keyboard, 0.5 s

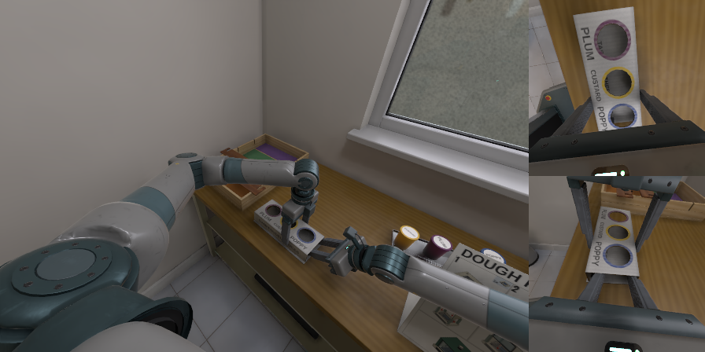R 169 632 387, -48 66 58, 77 0 64, 52. L 111 611 435, -1 100 0, 70 1 71, 105. Base. Camera 652, 0 63 77, 100 0 0

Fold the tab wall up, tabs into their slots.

R> d10 r57 s56 i2 e1 j2 x50 L> s1 x10
